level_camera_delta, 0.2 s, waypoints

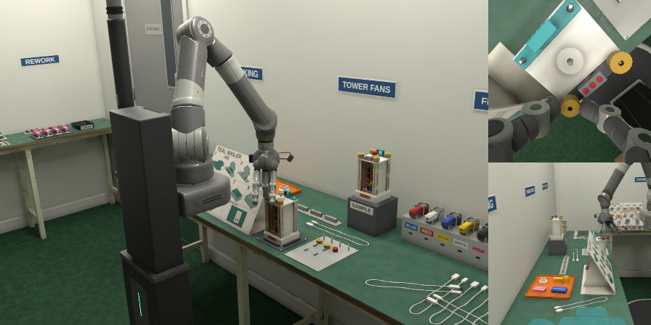R 60 683 1738, 0 100 0, -15 0 -99, 18, tips 0 -21 177, 30 121 160, 0 20 179, -30 125 157. Base. Camera 881, -1 31 95, 100 4 0

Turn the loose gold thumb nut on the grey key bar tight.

R500501500500588500484t500508496i500492506m500486494r500491507 B499500500
